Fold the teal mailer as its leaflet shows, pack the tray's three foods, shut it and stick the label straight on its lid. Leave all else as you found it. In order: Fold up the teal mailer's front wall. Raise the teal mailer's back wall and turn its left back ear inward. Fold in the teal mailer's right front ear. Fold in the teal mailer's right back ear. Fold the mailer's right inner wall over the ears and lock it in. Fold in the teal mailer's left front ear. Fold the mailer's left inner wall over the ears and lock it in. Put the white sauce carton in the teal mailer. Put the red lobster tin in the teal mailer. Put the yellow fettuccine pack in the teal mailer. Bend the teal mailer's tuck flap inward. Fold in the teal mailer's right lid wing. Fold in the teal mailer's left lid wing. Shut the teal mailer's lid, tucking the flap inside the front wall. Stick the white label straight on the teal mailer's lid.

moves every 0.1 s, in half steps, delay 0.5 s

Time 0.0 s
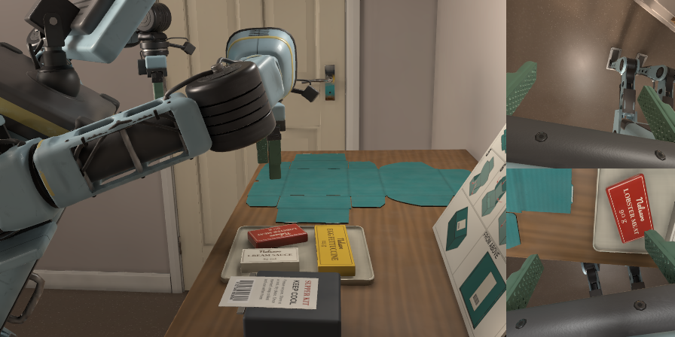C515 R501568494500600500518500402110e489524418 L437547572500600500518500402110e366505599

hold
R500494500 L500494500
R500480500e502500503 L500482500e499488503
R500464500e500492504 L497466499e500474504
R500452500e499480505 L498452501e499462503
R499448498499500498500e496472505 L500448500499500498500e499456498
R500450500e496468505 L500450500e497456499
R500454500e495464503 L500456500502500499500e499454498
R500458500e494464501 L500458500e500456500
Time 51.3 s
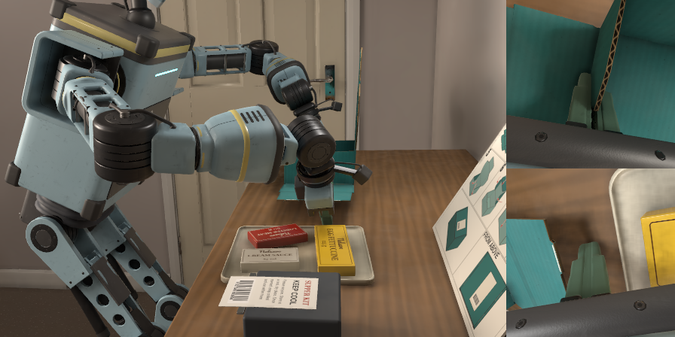C515 R530597498518586548490550414000e446542450 L546595598539590480482487403003e504524680

R513460546509498495500 L504530502525500499500
R515456549513498495500 L504530502521500500500
R514454552517498493500
R515456558521496492500e513498506
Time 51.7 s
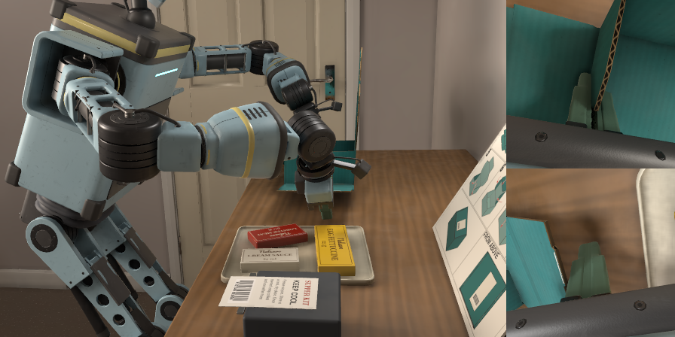C515 R530595504519586548490550414000e448542451 L546595598539590480482487403003e504524680

R515464558521496492500
R512480537513498495500
R506496515
hold
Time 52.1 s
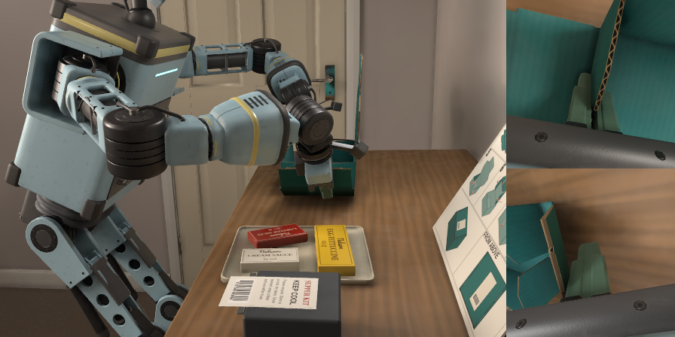C515 R532586514522581554493556418000e450542452 L546595598541591491482498402003e506523675

hold
R506524490506498499540
R508538486512496497540
R508526509515496498540
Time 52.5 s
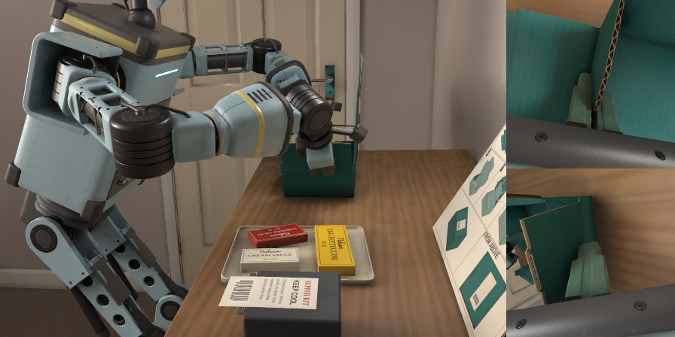C515 R534578525525573564498567425000e452542453 L546595598541591491482499402003e506523675

R509498543513498499540
R506484561508498498528
R503478561501500497500
R506480554490502499500
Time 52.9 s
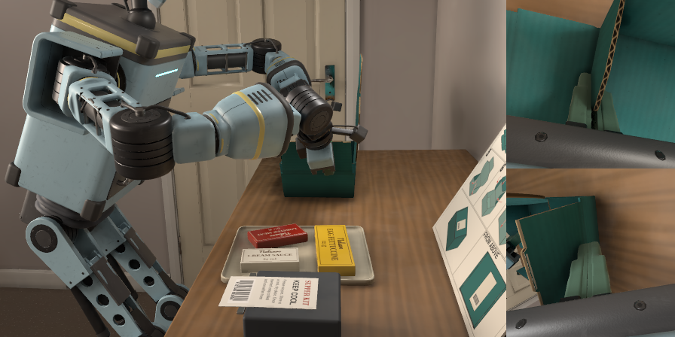C515 R534579524525571566499568427006e452543453 L546595598541591491482499402003e506523675

R510484550482504501500
R511492551476504502500
R512502549470504504500e552462534
R511512535465506507500
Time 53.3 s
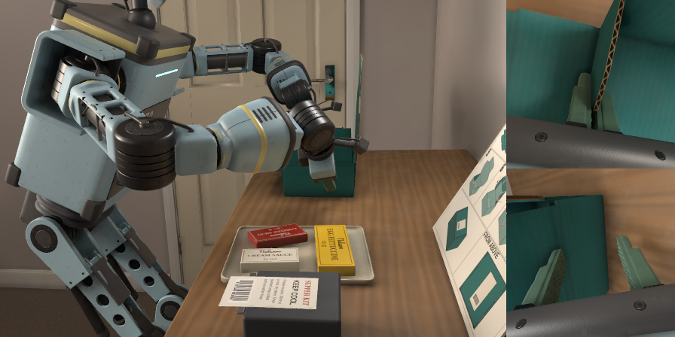C515 R535581531525564572501574433062e453547455 L546595598541591491482499402003e506523675

R510516522462508506500
R510522513462510506500
R508522507463510508500
R509526504464510509500
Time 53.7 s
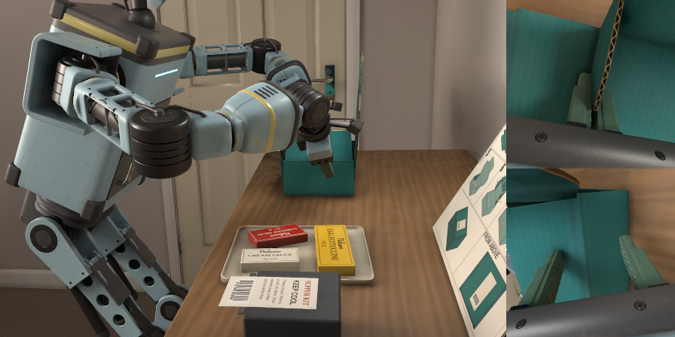C515 R536577541527572564500566425062e460542459 L546595598541591491482498402003e506523675

R508530502464508509500
R508536502464508509500
R508536502467508510500
R505524501478504506500
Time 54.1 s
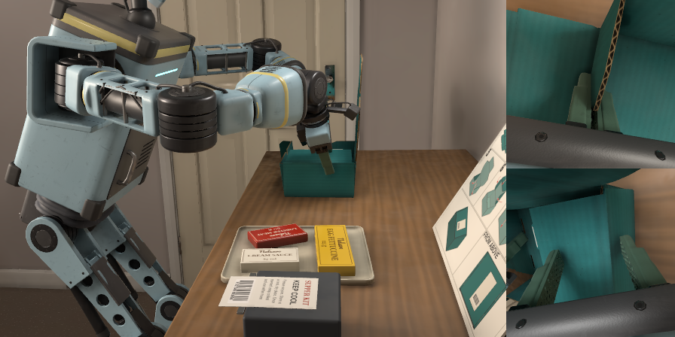C515 R537579546527587541494544411062e470535467 L546595598541591491482499402003e506523675

R505514501
hold
R505508501501500502500
hold
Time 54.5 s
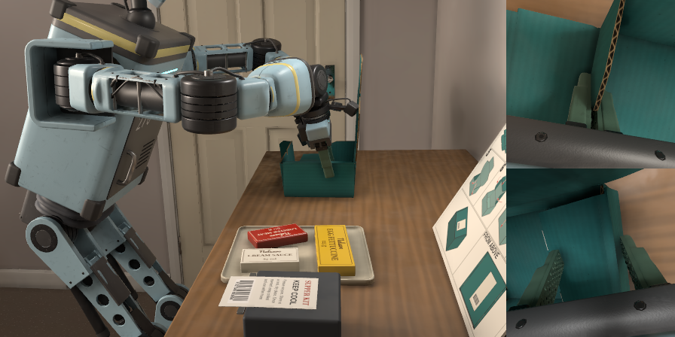C515 R538584547523596515486519403063e478531477 L546595598541591491482499402003e506523675

hold
R503518494493502504492
R502530487486504508500
R502534483488502507496
